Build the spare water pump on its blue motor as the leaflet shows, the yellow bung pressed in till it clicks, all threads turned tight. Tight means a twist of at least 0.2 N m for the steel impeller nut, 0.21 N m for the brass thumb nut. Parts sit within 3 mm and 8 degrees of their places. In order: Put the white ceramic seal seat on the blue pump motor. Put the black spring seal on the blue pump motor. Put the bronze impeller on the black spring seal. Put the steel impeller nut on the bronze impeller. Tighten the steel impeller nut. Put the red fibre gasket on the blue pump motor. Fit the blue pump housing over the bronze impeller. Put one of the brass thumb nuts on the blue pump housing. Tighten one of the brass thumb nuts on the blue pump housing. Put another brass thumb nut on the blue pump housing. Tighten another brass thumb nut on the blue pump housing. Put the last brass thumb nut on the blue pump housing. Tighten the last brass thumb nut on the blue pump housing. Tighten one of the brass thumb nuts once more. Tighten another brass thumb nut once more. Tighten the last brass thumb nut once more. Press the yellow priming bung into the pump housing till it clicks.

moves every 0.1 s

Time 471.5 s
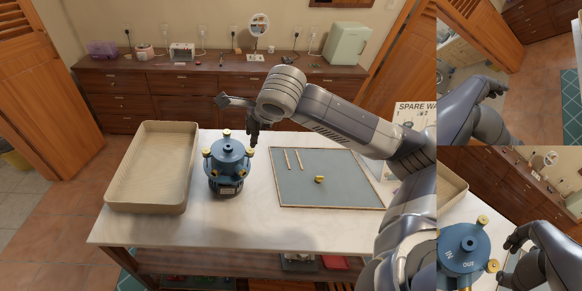C545 R520596357500600500504500600036t515521625i524572625m506573625r490540566l479539559e594572316 L373584297500600500554500416096t515512623i521394624m504394625r487393622l472396602e375571210 E488545

R501502502
hold
R498502502500496500500
R491502502500485500500
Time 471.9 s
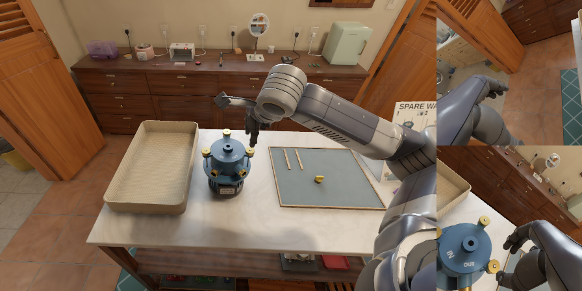C545 R519596357500600500499500600036t515521625i524572625m506573625r490540566l479539559e594572316 L373584297500600500554500416096t515512623i521394624m504394625r487393622l472396602e375571210 E488545

R483501502499474500500
R479501502499466501500
R476500502500463501500e497502503
R476500502500462501500e493500506
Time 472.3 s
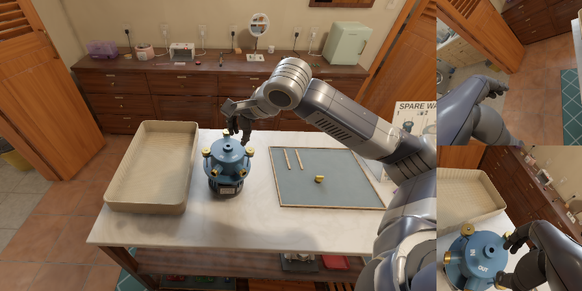C545 R509595358500600500450500586036t515521625i524572625m506573625r490540566l479539559e595576315 L373583297500600500554500416096t515512623i521394624m504394625r487393622l472396602e375571210 E488545

R475500501500461500500e487501510
R473500501500461501500e480501514
R472501502500462501500e475500517
R473503502500462501500e472499518
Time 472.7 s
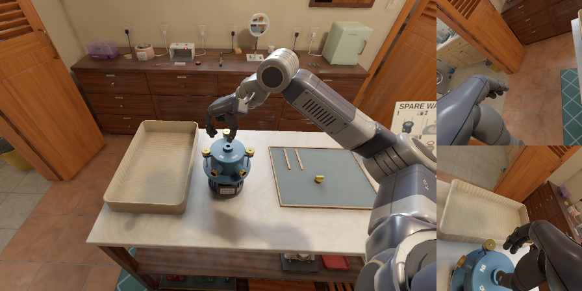C545 R497595357500600499410500544036t515521625i524572625m506573625r490540566l479539559e588579319 L373584297500600500554500416096t515512623i521394624m504394625r487393622l472396602e375571210 E488545

R476505502500462500500e470498518
R480506502501462500500e468498517
R485509502501466501500e471497514
R490514502500479501500
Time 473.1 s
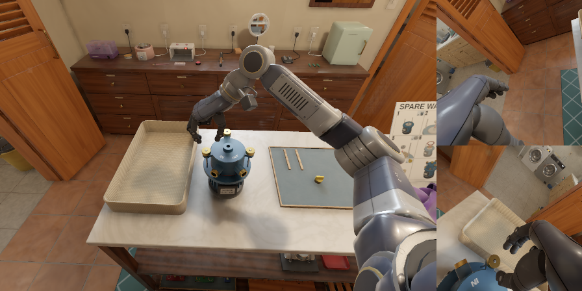C545 R489598357500600500400500493036t515521625i524572625m506573625r490540566l479539559e576580325 L373584296500600500554500416096t515512623i521394624m504394625r487393622l472396602e375571210 E488545

R494515502500491500500
R498510501
hold
hold
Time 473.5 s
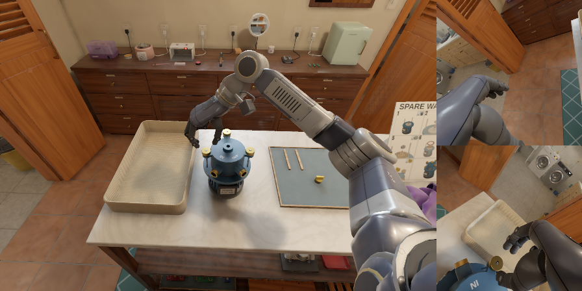C545 R487601357500600500401500489036t515521625i524572625m506573625r490540566l479539559e574581326 L373584296500600500554501416096t515512623i521394624m504394625r487393622l472396602e375571210 E488545

hold
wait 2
R501501503
hold
R500501502
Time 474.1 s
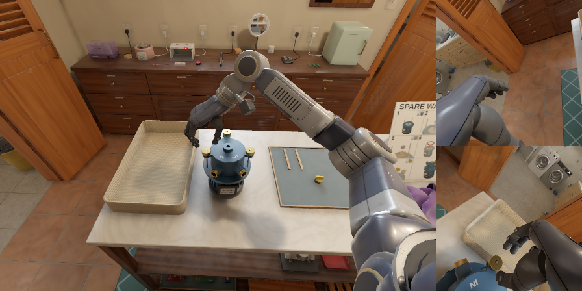C545 R487601357500600500401500489036t515521625i524572625m506573625r490540566l479539559e574581326 L373584296500600500554500416096t515512623i521394624m504394625r487393622l472396602e375571210 E488545

hold
hold
R501511501
R501520499e500504497
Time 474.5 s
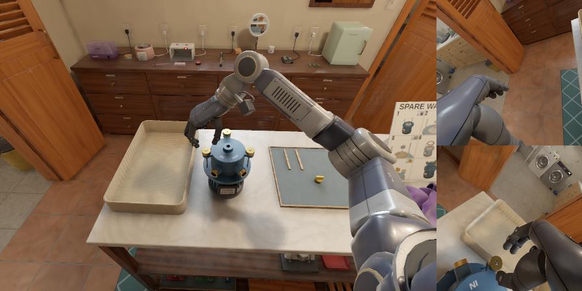C545 R487603357500600500401500489036t515521625i524572625m506573625r490540566l479539559e574582326 L373584296500600500554500416096t515512623i521394624m504394625r487393622l472396602e375571210 E488545

R502519499
R502514501
R501512502
R500509502
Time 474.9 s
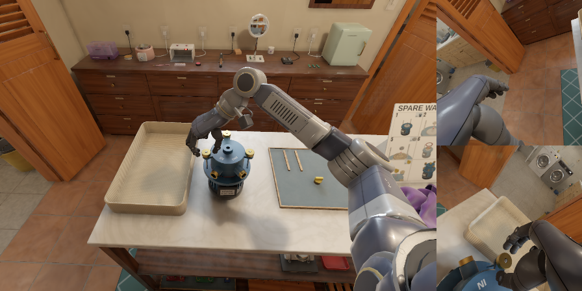C545 R487610357500600500401500489036t515521625i524572625m506573625r490540566l479539559e574587324 L373586296500600500554500416096t515512623i521394624m504394625r487393622l472396602e375573209 E488545

hold
R501503502
hold
hold
R501503502500495500500t500505499i500498500m500499500
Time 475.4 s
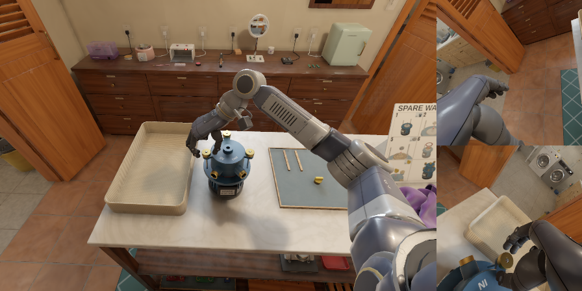C545 R487611357500600500401500488036t515521625i524572625m506572625r490540566l479539559e574587324 L373585297500600500554501416096t515512623i521394624m504394625r487393622l472396602e375572210 E488545

R501503502500490500500t501512498i500495499m500495499r500500498l500500499
R501503502t501519495i499491498m500492497r500500497l500500497
Rt502525492i499488497m499488496r500500497l501500497
R500502501499499501500t502522492r500500497
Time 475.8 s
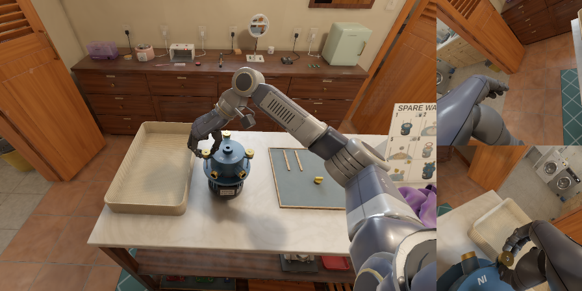C545 R488612357500600500402500481020t515531623i523566624m506565623r490540563l479539556e573587324 L373585296500600500554500416096t515512623i521394624m504394625r487393622l472396602e375572209 E488545

R499502501t502521493i499489497m500492498r500500497l501501498
Rt502521493r500500497l500500498
R499502501500503500500t502522493m500492498r500500497l500500498
R499503501500522500500t502522492r500501497l500500498e512498496
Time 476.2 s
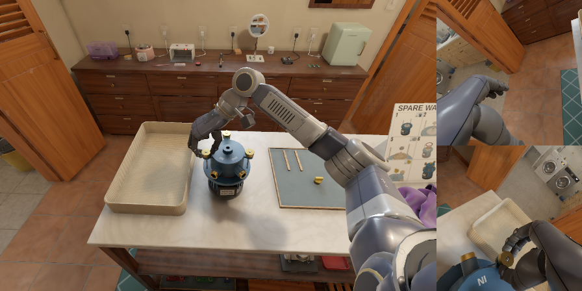C545 R488612357500600500401500486019t515531623i524565624m506564624r490540559l479539554e573587324 L373585296500600500554500416096t515512623i521394624m504394625r487393622l472396602e375572209 E488545

R500503501500542500500t503523492l500501498
R500503501500550500500e511511491
R499502502500549501500t509522492m500491496r499501498l500501499e495521494
R499502504500533501500t512523492m499489496l500501499
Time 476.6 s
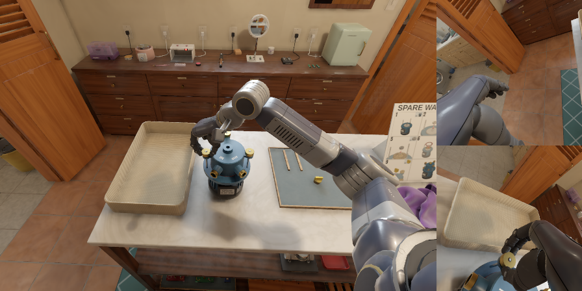C545 R487611356500600500414500551018t509531623i524561623m507567624r490542557l478541552e578593321 L373585297500600500554501416096t515512623i521394624m504394625r487393622l472396602e375572210 E488545

R500502505500514501500t512522492i498495499m499488495r500501499l500501499
R501502505
Rt513523492r500501499
R501502502500500500500
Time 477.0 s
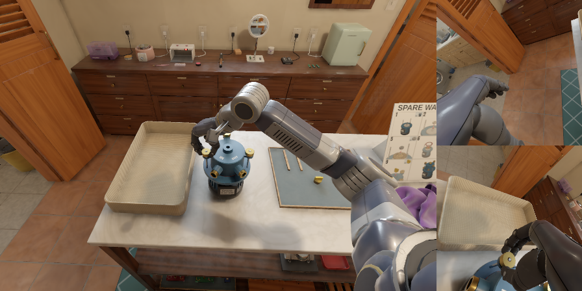C545 R487611356500600500417500556018t511531623i524562624m506566624r490542556l478542551e578594320 L373585297500600500554501416096t515512623i521394624m504394625r487393622l472396602e375572210 E488545

hold
Rt512523492i498493498
hold
R501502501500500500500
Rt513523491
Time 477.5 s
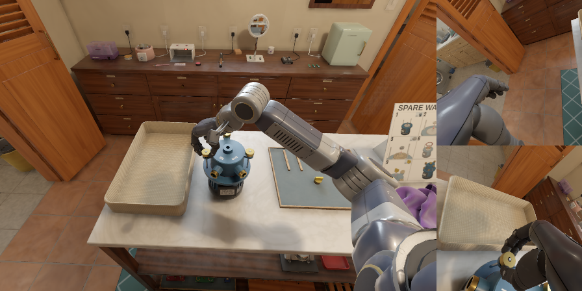C545 R487611356500600500416500555018t512532623i524562624m506567624r490543556l478542551e578594319 L373585297500600500554501416096t515512623i521394624m504394625r487393622l472396602e375572210 E488545

hold
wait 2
R501502501500500500500
hold
hold
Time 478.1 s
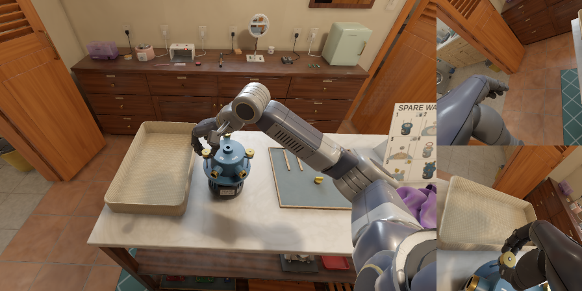C545 R488611355500600500416500554018t515532623i524563624m506567624r490543556l478542551e578594319 L373585296500600500554500416096t515512623i521394624m504394625r487393622l472396602e375572209 E488545

hold
R501502502t507513496i498495498m500492497
R500502504500502500500t501502500i500499500m500498500
R500502506500503500500t500499500i500501500m500501500
Rt501498500i500503500m500503500
Rt501498499i500504500m500504500
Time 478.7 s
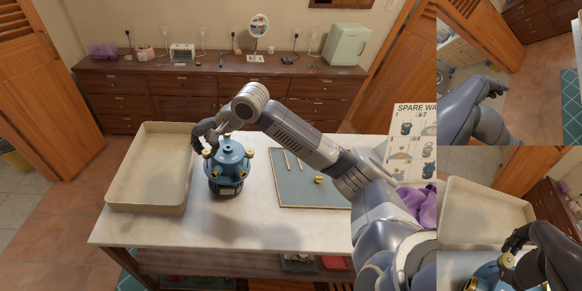C545 R487611357500600500417500556024t514528624i524565625m506568624r490543556l478542551e578594320 L373585297500600500554501416096t515512623i521394624m504394625r487393622l472396602e375572210 E488545

Ri500502500m500501500
Ri500501500m500498500
Rt500501500
hold
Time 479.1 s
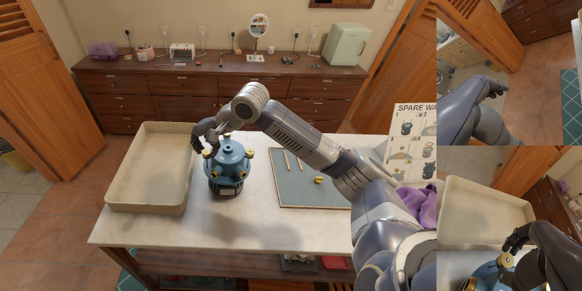C545 R487611357500600500417500556026t515527623i524567625m506568624r490543556l478542551e578594319 L373585297500600500554500416096t515512623i521394624m504394625r487393622l472396602e375572210 E488545

hold
hold
Rt499501500
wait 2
R500502502500482500500
R500502502500467500500t500498501i499498501m501498501r500498510l501498508
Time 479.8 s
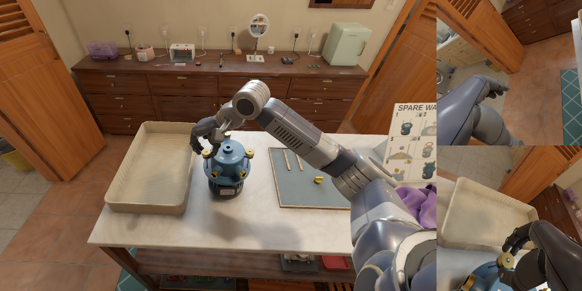C545 R487611357500600500409500541026t515527623i524567625m506568624r490542556l478541551e578594320 L373585297500600500554501416096t515512623i521394624m504394625r487393622l472396602e375572210 E488545

R501502502500476500500t500497501m501497501
R501502502500491500500i500497501m500496501
Ri500495500m500495500
Ri500494500m500495500
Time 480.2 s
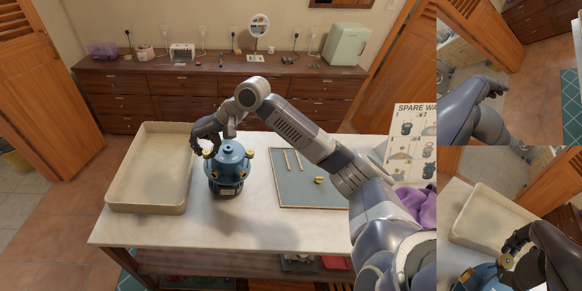C545 R487611356500600500404500527023t515525624i524563626m506564626r490541566l479539559e577593320 L373585297500600500554500416096t515512623i521394624m504394625r487393622l472396602e375572210 E488545

Ri500494499m500499499
Rt500506499i499496499m500496498
Rt501519495i498491497m499491496r500500498l500500498
Rt503531489i497485494m499485493r500500497
Rt503532488i497483493m499484493r500500497l501500497
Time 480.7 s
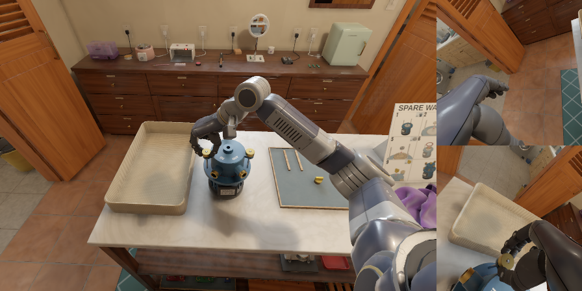C545 R487611356500600500404500527019t515528624i524560626m506563625r490541564l479540558e577594320 L373585297500600500554500416096t515512623i521394624m504394625r487393622l472396602e375572210 E488545

Rt503531488i497482493m499482492r500500497
Rr500500497l501500498
R502502503499503500500r500500497l500500498
R502502503499518500500i497483493r500500497l500500498
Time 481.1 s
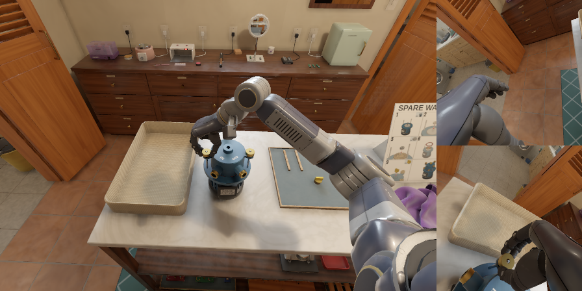C545 R487611356500600500404500528018t515528624i524560625m505562625r490540560l479540555e577594320 L373585297500600500554500416096t515512623i521394624m504394625r487393622l472396602e375572210 E488545

R502502503500534500500
R502502503500541500500i497484493r500501497l500501498e497493505
R503502504500539500500t508531487
R503502504501525500500t512531488m500481491l500501498
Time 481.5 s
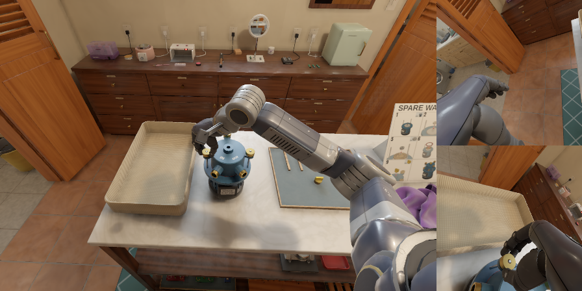C545 R487611356500600499431500573016t507530623i524558625m505563626r490541557l479540552e577593321 L373585297500600500554501416096t515512623i521394624m504394625r487393622l472396602e375572210 E488545

hold
R504501504500503500500t516531488r499501499l500501499
hold
R504502504500504500500t517531487m499480490r500502499
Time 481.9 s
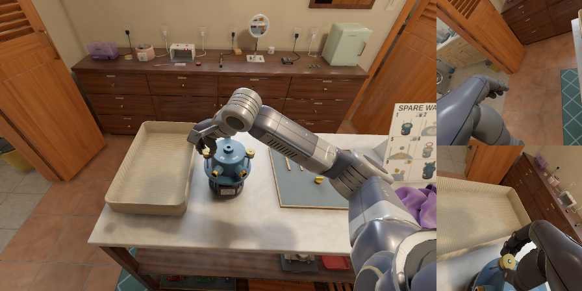C545 R487611356499600500437499578016t507529623i524557625m506563626r490542556l478542551e577594321 L373585297500600500554500416096t515512623i521394624m504394625r487393622l472396602e375572210 E488545

R504502504500517500500
R504502503499528499500t518532487r500501500e479488514
R503501503499521499500
R503501503500509500500
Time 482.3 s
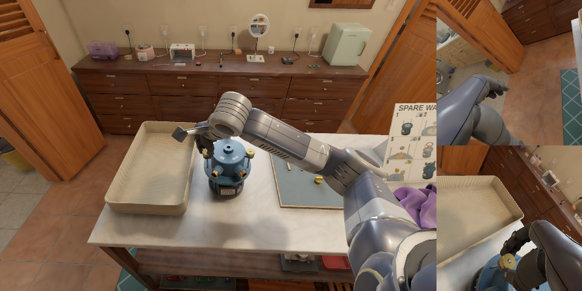C545 R487611356500600500459500591017t508530623i524558625m508564626r490543556l478542551e573592323 L373585297500600500554500416096t515512623i521394624m504394625r487393622l472396602e376572210 E488545

Rt519531487m497479490
hold
R504502503500504499500t520532487
R503502503500515499500i496484493m503482491
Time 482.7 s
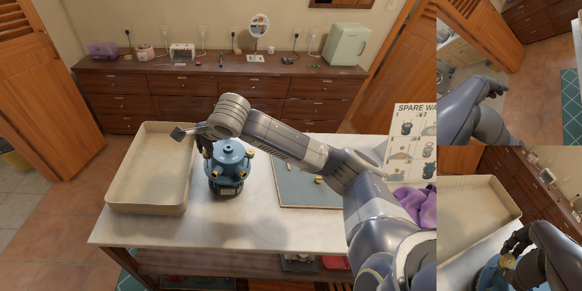C545 R487611356499600500462500592016t512529624i524559625m502561625r490543556l478542551e572592323 L373585297500600500554501416096t515512623i521394624m504394625r487393622l472396602e375572210 E488545

R503502503499525500500
R503501503500520500500
Rt515532486m499480490
Rt493524489i497486494m498480491
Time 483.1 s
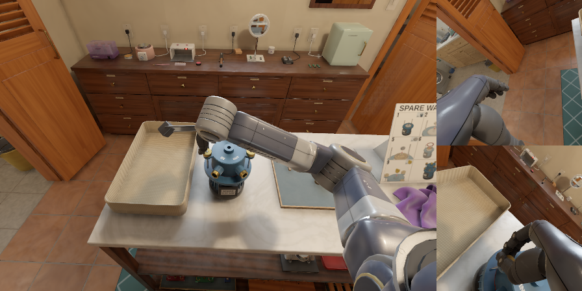C545 R487611357500600501485499599000t530550617i523555624m508559624r490543556l478542551e568591324 L373585296500600500554500416096t515512623i521394624m504394625r487393622l472396602e376572209 E488545

Rt490511496i497486495m497484493
R503500499500500500500i498486495m497486494
Rt490510495i498485494m499485493
Rt491512494i498484494m500485493
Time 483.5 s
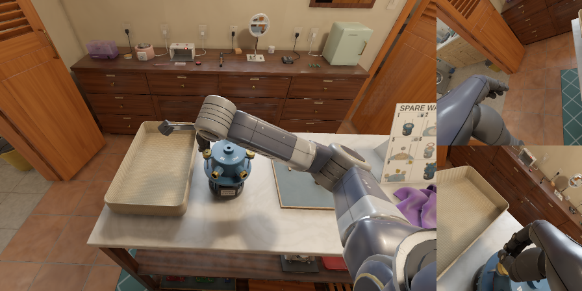C545 R487611358499600501486499599000t529550618i524553624m506555624r490543556l478542551e567591324 L373585296500600500554500416096t515512623i521394624m504394625r487393622l472396602e376572208 E488545

R504502498t491513493m499484492
Rt490515493
Rm501486493
Rt489515492
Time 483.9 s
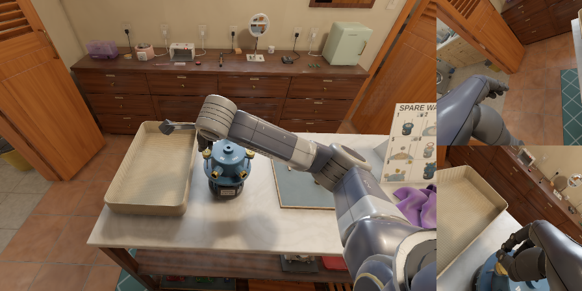C545 R487611358499600501486498599000t532549618i527553625m503552624r490543556l478542551e567591324 L373585296500600500554500416096t515512623i521394624m504394625r487393622l472396602e376572208 E488545

Ri492484494m502486493
Rt492513492i492486494m498486493
Rt492499499i498497499m499497497r500498502l500499501
Rt491477505i504510502m502512501r500499504l501498505
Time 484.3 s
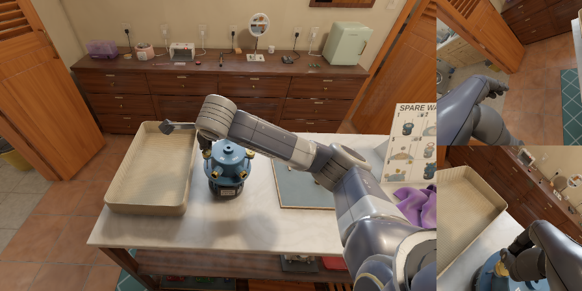C545 R487611358500600502486498599000t527553616i518553625m503551624r490543556l478541551e567591324 L373585296500600500554500416096t515512623i521394624m504394625r487393622l472396602e376572208 E488545

Rt490466506i503519502m503518501r500498509
Rt486463507i501515501m501520501l501499506
Rt487461508i502511500m500512501
Rt485462508m500504501r500500502l500499502
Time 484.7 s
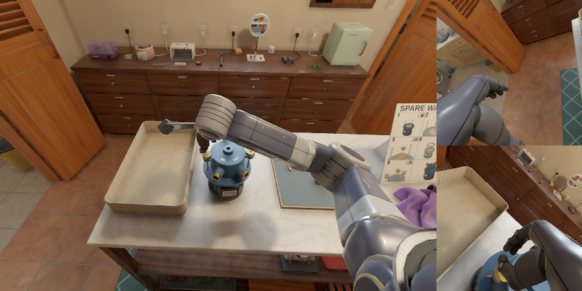C545 R487610358499600502486498599016t526541616i522571627m506572625r490540565l479539558e567591324 L373585296500600500554500416096t515512623i521394624m504394625r487393622l472396602e376572208 E488545

Rt482460507i502502499l500500502
R506503495t480463505l500500501
R507499494498499499500t478464503
R508492494t476468501
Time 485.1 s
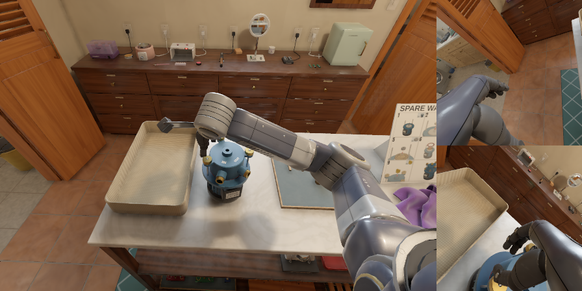C545 R487609357499600501487499599034t524524623i524573626m506572626r490541566l479539559e567590325 L374585296500600500554500416096t515512623i521394624m504394625r487393622l472396602e376572209 E488545

R507481496t475473499
R505476498t479481497i500499499
R501478501t505511501
R498485502t514521502
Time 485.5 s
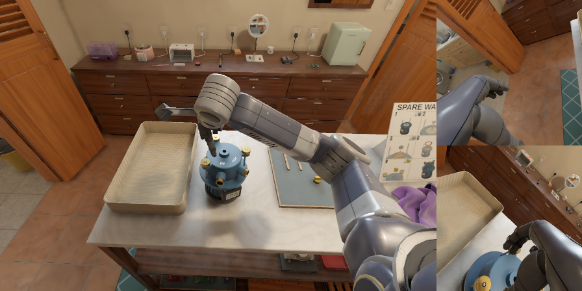C545 R487599357499600501486499599055t500502623i523572625m506572626r490541566l479539559e564586328 L373585297499600500554501416096t515512623i521394624m504394625r487393622l472396602e375572210 E488545

R498494503t514519501
Rt507510500
Rt503504500
hold
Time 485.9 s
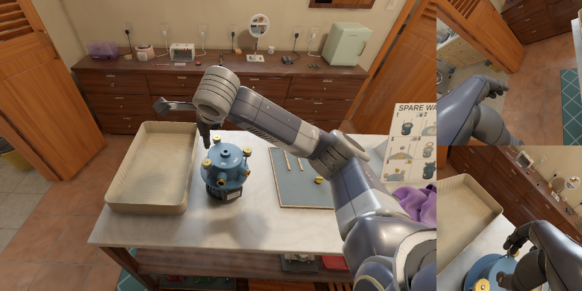C545 R487597357500600500486500599037t514521625i524572625m506572626r490541566l479539559e564585328 L373585297500600500554500416096t515512623i521394624m504394625r487393622l472396602e375572210 E488545

hold
R512499502499501500500t500502500i500499501m500498500e502492502
R526498503t500503499i500499500m500498499e516484500
R543507504500502500500t501509498i500496499m500495498r500500498l500500499e534490492
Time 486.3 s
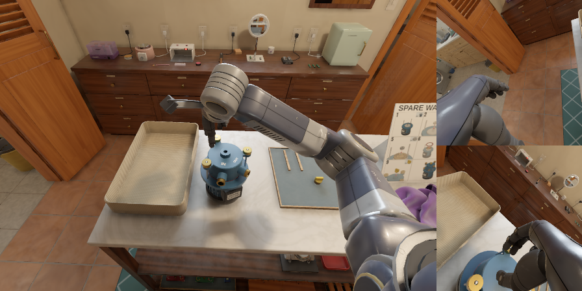C545 R493596357500600500487500599034t515523624i524571626m506570625r490541566l479539559e569583327 L373585296500600500554500416096t515512623i521394624m504394625r487393622l472396602e376572209 E488545

R556518504500503500500t500502500i500498500m500499500r500499500l501500500e544506481
R561524504499503500500t501506499i500496499m500497499r500500499l500500499e543516473
R560525504499503500500t500498501i500500501m500501501r500500501l500500501e540518468
R559525504500503500500t500503500i500498500m500498500r500501500l500501500e536516464
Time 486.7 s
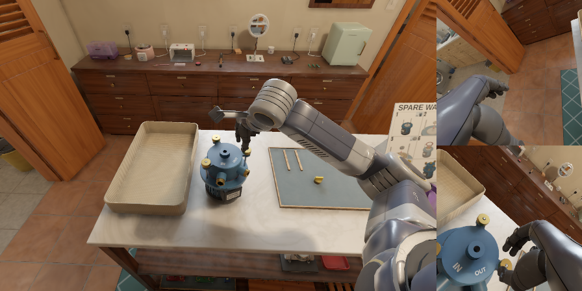C545 R517605358499600500491500600025t516528624i524568625m506568624r490540565l479539559e590590314 L373585296500600500554501416096t515512623i521394624m504394625r487393622l472396602e375572210 E488545

R559525504500503499500t499497501i500501501m500501501r500500501l500500501
R560525504500503499500
R560524504500503500500i500501500
R560525504499503500500
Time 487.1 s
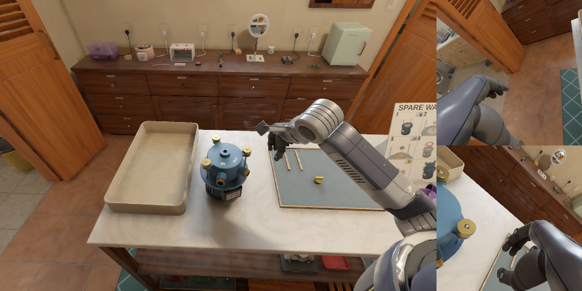C545 R544615359500600500496500600028t515526624i524568626m506568625r490540566l478539560e603600292 L373585296500600500554500416096t515512623i521394624m504394625r487393622l472396602e375572210 E488545

R560525505499503500500
R560525505500503500500
R559525504500503500500
R558525504500503499500e504506467
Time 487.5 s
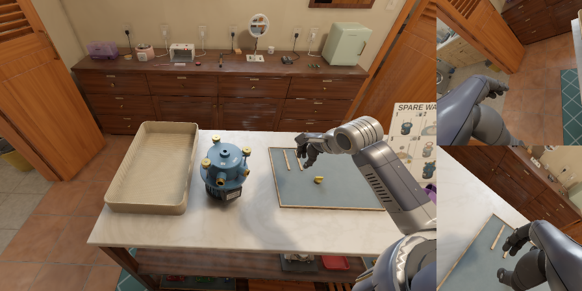C545 R570625361500600499500501600028t515525625i524568625m506569625r490540566l478539560e606607274 L373585297500600500554500416096t515512623i521394624m504394625r487393622l472396602e375572210 E488545

R555525504500503499500e503503472
R545526503500502500500e500505478
R532526503500502500500e498507483
R519524503
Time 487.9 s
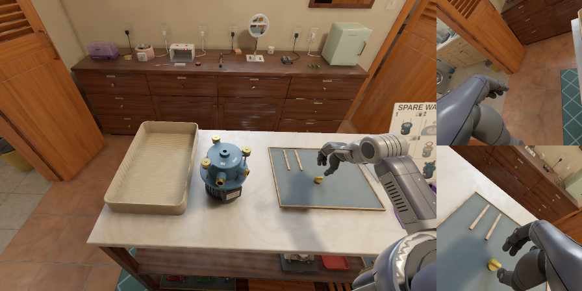C545 R589636361500600499504501600028t515525625i524568625m506569625r490540566l478539560e606610265 L373585297500600500554500416096t515512623i521394624m504394625r487393622l472396602e375572210 E488545

R509520502
R504513502
hold
hold
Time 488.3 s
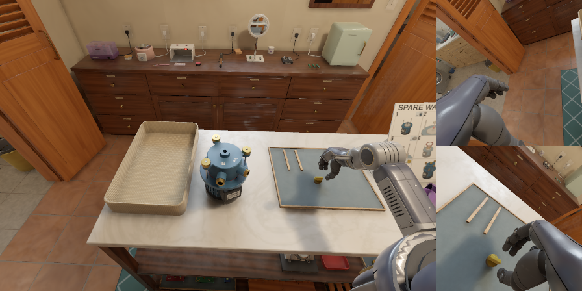C545 R591641362500600499504501600028t515525625i524568625m506569625r490540566l478539560e605612264 L373585297500600500554500416096t515512623i521394624m504394625r487393622l472396602e375572210 E488545

hold
R500510505500503501500
R499517508500506501500
R499519508500506500500
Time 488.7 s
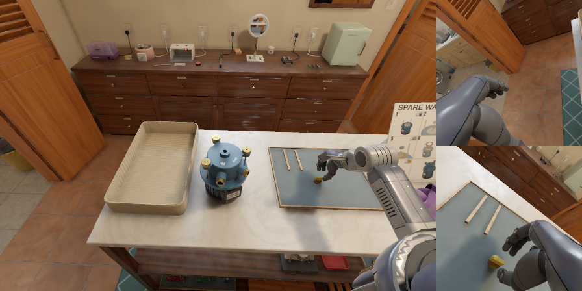C545 R591645363500600500510501600028t515525625i524568625m506569625r490540566l478539560e603613265 L373585297500600500554500416096t515512623i521394624m504394625r487393622l472396602e375572210 E488545

R499518507500504500500
R500516504
R501514502
R501511502
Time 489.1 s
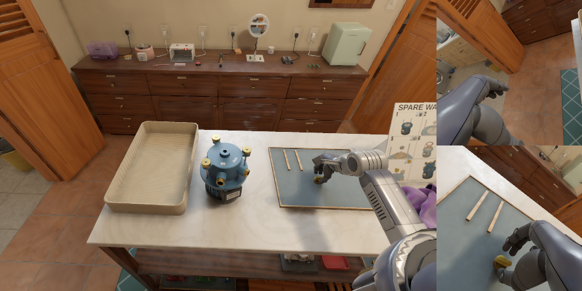C545 R591651364499600500512500599028t515525625i524568625m506569625r490540566l478539560e601616265 L373585297500600500554500416096t515512623i521394624m504394625r487393622l472396602e375572210 E488545

R501509502
hold
hold
Rt500505500i500496500m500496500
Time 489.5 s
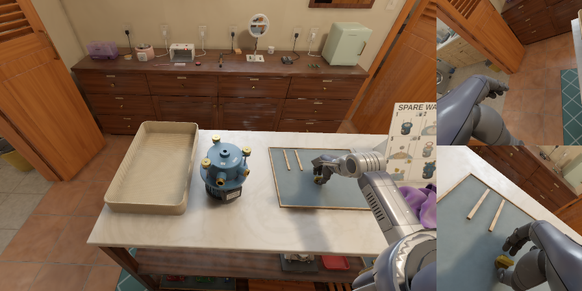C545 R591652364500600500512500599028t515526625i524568625m506568625r490540566l478539560e600617265 L373585297500600500554500416096t515512623i521394624m504394625r487393622l472396602e375572210 E488545

Rt500506500i500495500m500495500
Rt500506500i500495500m500495500
Rt500505500i500495500m500495500
Rt500505500i500495500m500495500
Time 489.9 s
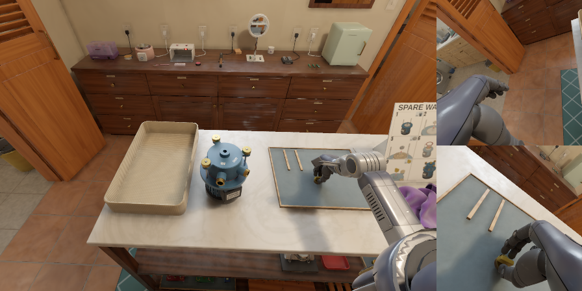C545 R591652364500600500512500599014t515533625i524562626m506562625r490540566l478539560e600617265 L373585297500600500554500416096t515512623i521394624m504394625r487393622l472396602e375572210 E488545

Rt500505500i500494500m500495500
Rt500505500i500494500m500495500
Rt500505500i500494500m500495500
Rt500501500i500497500m500499500
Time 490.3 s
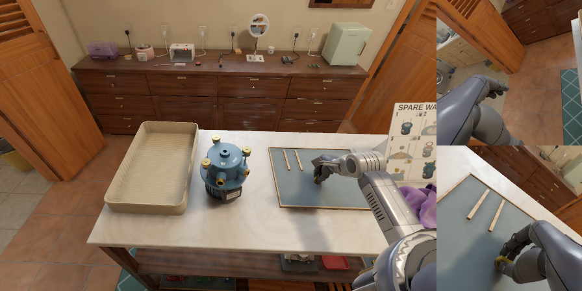C545 R591652364500600500512500599006t515536625i524556626m506557626r490540566l478539560e600617265 L373585297500600500554500416096t515512623i521394624m504394625r487393622l472396602e375572210 E488545

Rt501511495i499495497m500495497r500500499l501500499
Rt502522490i498490495m499491494r500500497l501500497
Rt504529486i497487494m499487493
Rt504527488r500500497l501500497
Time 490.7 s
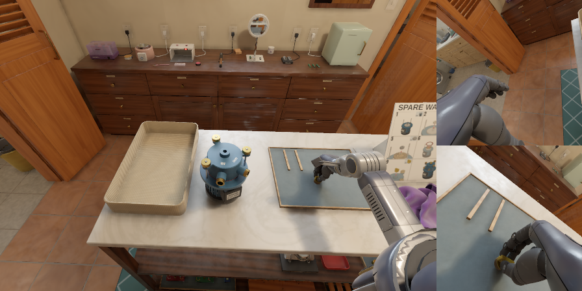C545 R591652364500600500512500599003t515539624i524556625m506556625r490540563l479539557e600617265 L373585297500600500554500416096t515512623i521394624m504394625r487393622l472396602e375572210 E488545

R501498502r500500497l501500497e503497495
R501493502r500500497e505495496
R501485501r500500497l500500498e506494497
R501480501e507493499
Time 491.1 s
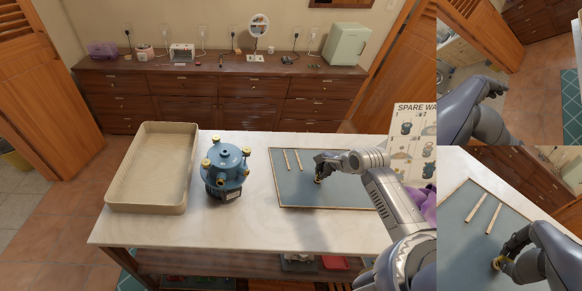C545 R591647364500600500512500599003t515539624i524556625m507556625r491540560l479539554e602615265 L373585297500600500554500416096t515512623i521394624m504394625r487393622l472396602e375572210 E488545

R501479502r500501497l500501498e508491500
R501482502e507492501
R501490502500500500500e505495499
Ri497486494r499501499l500501499
